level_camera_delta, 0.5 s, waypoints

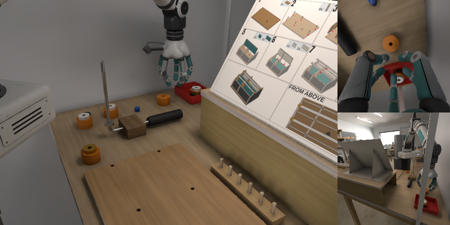R 21 367 982, 0 100 0, 68 0 73, 47, tips 0 -31 147, 29 -10 147, 19 26 146, -19 25 146, -29 -10 146. Base. Camera 455, 0 45 89, 100 0 0

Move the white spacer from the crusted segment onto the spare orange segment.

R581517534500527501492t500501500i499500500m498498500r502498500l501500500 B500500500
